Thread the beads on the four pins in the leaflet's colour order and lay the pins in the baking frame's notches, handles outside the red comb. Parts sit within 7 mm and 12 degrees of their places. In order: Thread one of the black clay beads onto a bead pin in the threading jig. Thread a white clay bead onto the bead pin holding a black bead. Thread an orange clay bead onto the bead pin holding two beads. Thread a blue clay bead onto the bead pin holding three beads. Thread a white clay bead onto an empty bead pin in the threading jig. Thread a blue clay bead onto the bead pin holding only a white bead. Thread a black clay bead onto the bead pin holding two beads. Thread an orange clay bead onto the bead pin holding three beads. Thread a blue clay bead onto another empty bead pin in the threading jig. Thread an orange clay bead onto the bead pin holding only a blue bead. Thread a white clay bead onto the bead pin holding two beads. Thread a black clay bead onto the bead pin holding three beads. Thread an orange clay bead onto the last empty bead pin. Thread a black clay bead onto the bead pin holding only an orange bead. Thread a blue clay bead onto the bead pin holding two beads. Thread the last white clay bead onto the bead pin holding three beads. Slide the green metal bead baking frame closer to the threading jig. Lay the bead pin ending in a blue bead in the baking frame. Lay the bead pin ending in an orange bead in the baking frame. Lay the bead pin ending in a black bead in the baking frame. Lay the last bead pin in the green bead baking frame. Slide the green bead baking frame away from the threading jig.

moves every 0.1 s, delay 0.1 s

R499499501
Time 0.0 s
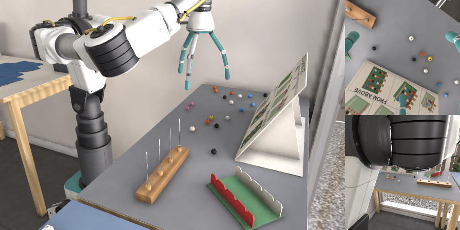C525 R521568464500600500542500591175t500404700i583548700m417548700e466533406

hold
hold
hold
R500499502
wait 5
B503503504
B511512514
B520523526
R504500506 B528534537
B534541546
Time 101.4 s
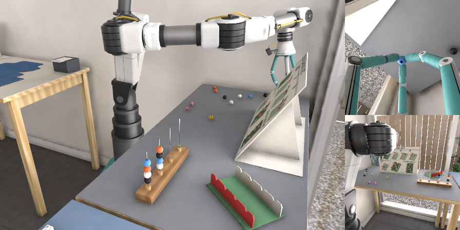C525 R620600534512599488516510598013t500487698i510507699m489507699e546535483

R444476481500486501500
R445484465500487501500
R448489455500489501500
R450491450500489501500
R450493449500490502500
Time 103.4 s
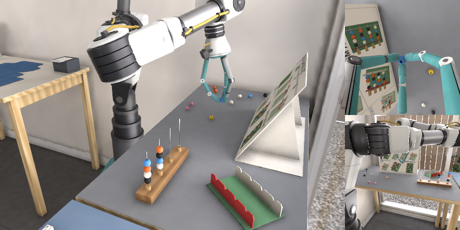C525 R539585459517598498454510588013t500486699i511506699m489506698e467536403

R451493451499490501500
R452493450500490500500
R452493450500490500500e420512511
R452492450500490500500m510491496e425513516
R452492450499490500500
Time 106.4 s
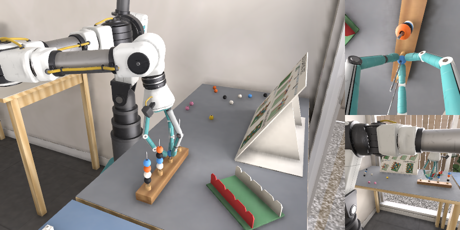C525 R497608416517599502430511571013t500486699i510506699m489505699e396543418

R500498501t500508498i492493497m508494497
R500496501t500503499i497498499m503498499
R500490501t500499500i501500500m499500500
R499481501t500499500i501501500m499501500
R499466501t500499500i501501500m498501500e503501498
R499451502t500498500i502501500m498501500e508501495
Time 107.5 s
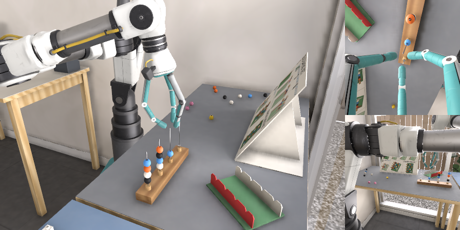C525 R499584420517599502431510572025t500481699i516509699m483509699e403542414

R523496568500506502500m499501500
R524501569500506502500i501500500
R524504570501506502500
R524506570501506502500
R524508570502506502500
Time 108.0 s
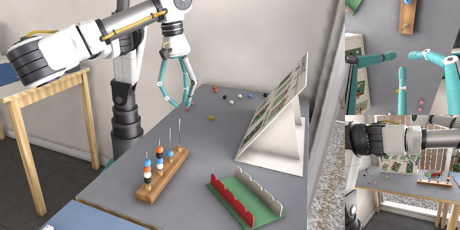C525 R508581446514599500437509577028t500480699i518510699m482510699e426539405

R524510570501506502500
R523511570501506502500e591497501
R523512570501506502500
R523512569501506502500
R523512569501507502500
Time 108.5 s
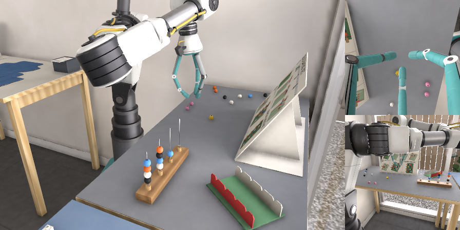C525 R519586475511599500443506582028t500480699i518510699m482510699e466537403

R523513569501507502500
R523513569501506501500e582499542
R523513569501506501500e575499546
R523512569501506501500e568499549
R523513569501506502500e563502555
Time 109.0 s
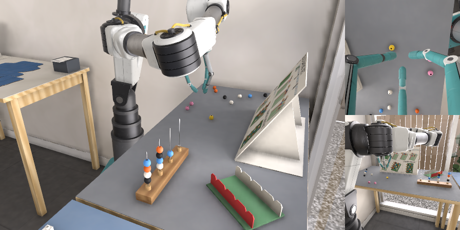C525 R529592503508600500451504587028t500480699i518510699m482510699e505536419

R523513569501506502500e556503556
R523513569501506502500
R523513569501506501500
R523513568501506501500
R523513568501506501500
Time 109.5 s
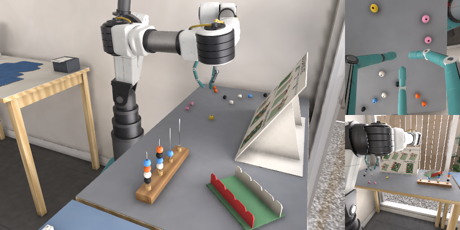C525 R539597531504600499459502591028t500480699i518510699m482510699e531537444

R523513568501506501500
R523513569501506501500
R523513568501506501500
R521516563501506501500
R519519556501506501500
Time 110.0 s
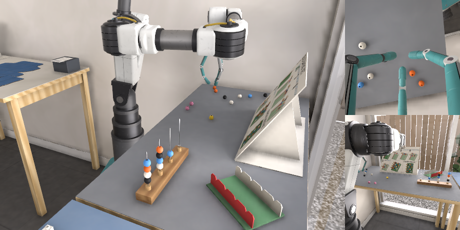C525 R549603559501600499467501594028t500480699i518510699m482510699e543539472

R513520540501505500500
R507518524501503500500
R503512511
hold
hold
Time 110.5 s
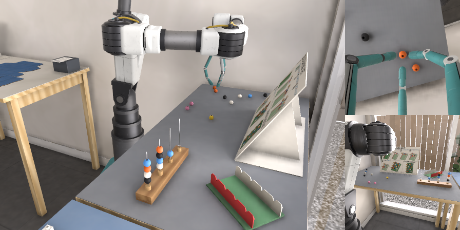C525 R554611575500600500473500596028t500480699i518510699m482510699e546543487

hold
hold
R499503500500501500500
R499508500
R498514500
R499517501
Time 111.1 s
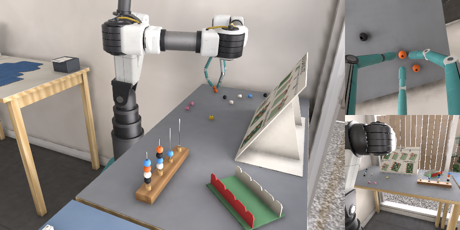C525 R554612575500600501474499596028t500480699i518510699m482510699e546544486

R499517501
R499514501
R499508501
hold
R499501501
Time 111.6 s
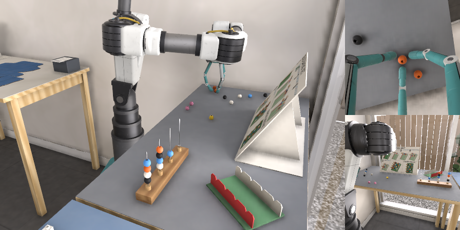C525 R554619575500600501474499596028t500480699i518510699m482510699e546548486

hold
hold
hold
Rt500504500i496498500m503498500
hold
Rt500504500m503498500
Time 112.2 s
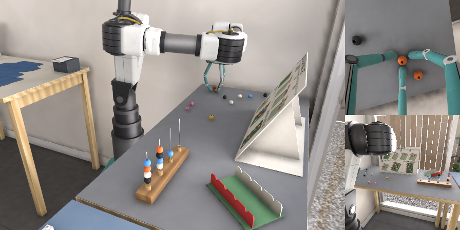C525 R554619575500600501474499597026t500481699i517510699m483510699e546548486

Rt500504500i496498500m503498500
Rt500504500m503498500
Rt500504500i496498500m503498500
Rt500501500i498499500m502499500
Rt500504498i493496497m507496497
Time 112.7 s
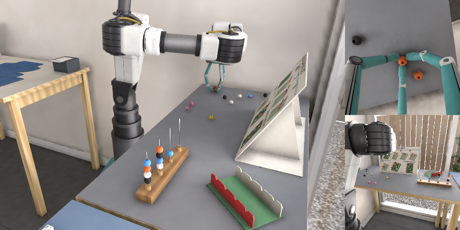C525 R554619575500600501474499596016t500487699i512507700m487507699e546548486

Rt500508497i488493495m512493495
Rt500510496i487492494m514492494
R499498501i488493495m513493495
R499497501
R499492500
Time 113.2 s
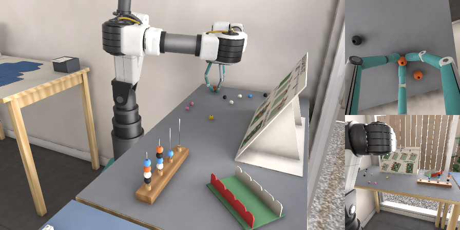C525 R554619575500600501474499596013t500488698i511506699m488507699e546548486

R499485499
R496477491499501500500
R491471478
R486470463500502500500
R481475450
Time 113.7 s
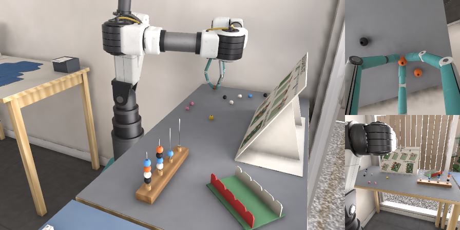C525 R553613572500600500474500597013t500488698i511506699m488507699e546545483

R478479442500502500500
R477483438499502500500
R476484437
R477484438499502501500
R477484438499502501500
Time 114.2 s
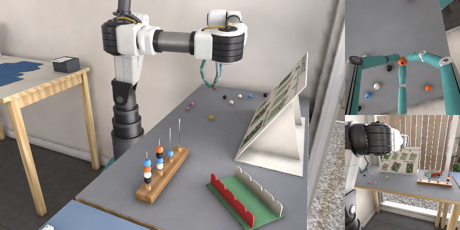C525 R545604548501600501477499597013t500488698i511506699m488507699e539541460

R477484438499502501500
R476483438499502500500e457492440
R476484438499502501500
R476483438499502501500i488494496m513492495
R476484438499502501500
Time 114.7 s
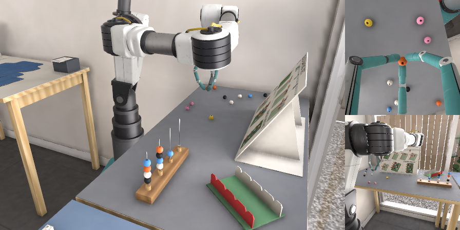C525 R536597522501600501480500598013t500488698i511506699m488507699e523538435

R477484437499502500500
R477484437499502500500
R477484438499502501500
R477484438499502501500
R476483438499502501500
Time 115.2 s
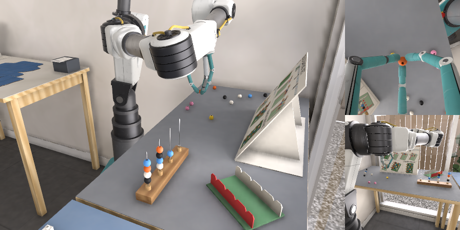C525 R526591495501600501483500598013t500488698i511507699m488507699e497538414

R476483438499502500500
R476483438499502500500
R476485438499502500500
R477486437499502500500
R476487437499502500500
